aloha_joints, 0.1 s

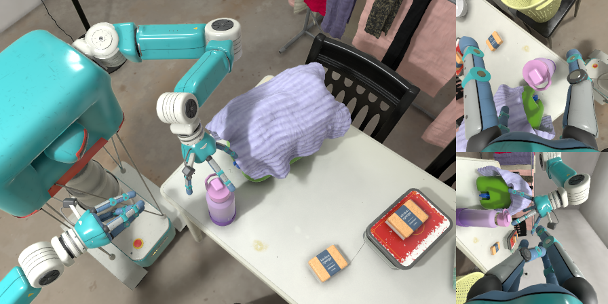R joints 58 52 -42 128 79 -28 51, 405 -5 1106, 22 97 -14, 71 -6 70, 0, tips 0 21 111, 18 0 131, 0 26 131, -18 0 131. L joints 78 58 -49 119 -104 95 -29, 477 183 1031, 43 -9 -90, -22 -98 -1, 126, tips 0 73 124, 93 0 111, 0 -73 123, -96 0 109. Torso joints 394. Camera 759 -72 1923, -29 33 -90, 79 61 -3
[1.363, 1.005, -0.851, 2.071, -1.818, 1.657, -0.499, 1.00, 0.000, 0.073, 0.124, 0.093, 0.000, 0.111, 0.000, -0.073, 0.123, -0.096, 0.000, 0.109, 1.009, 0.916, -0.726, 2.228, 1.374, -0.488, 0.887, 0.00, 0.000, 0.021, 0.111, 0.018, 0.000, 0.131, 0.000, 0.026, 0.131, -0.018, 0.000, 0.131, 0.394]

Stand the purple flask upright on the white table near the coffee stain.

done
